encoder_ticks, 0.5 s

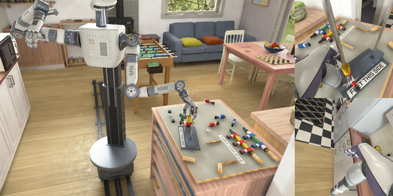R joints 116 73 -63 133 -81 104 -119, 360 -270 555, 0 0 -100, 100 0 0, 96, tips 15 -12 123, 21 106 124, 4 106 125, -13 107 122, -28 104 102. L joints 33 3 95 104 2 -76 -15, 309 655 119, 45 -9 -89, -17 -99 1, 20, tips 15 -22 124, 16 -71 125, 6 -43 73, -10 -42 61, -21 -39 57. Torso joints 843. Base. Camera 1520 584 932, -86 -15 -49, -18 98 2
3370,2878,1333,3564,1131,3235,691,96,15,-12,123,21,106,124,4,106,125,-13,107,122,-28,104,102,2428,2079,3128,3236,2067,1186,1877,20,15,-22,124,16,-71,125,6,-43,73,-10,-42,61,-21,-39,57,843,0,0,2048

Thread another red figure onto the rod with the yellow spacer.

3370,2878,1334,3565,1132,3236,692,96,15,-12,123,21,106,124,4,106,125,-13,107,122,-28,104,102,2418,2098,3131,3251,2080,1145,1870,21,15,-21,124,15,-71,125,6,-43,74,-10,-41,65,-21,-40,59,843,0,0,2048
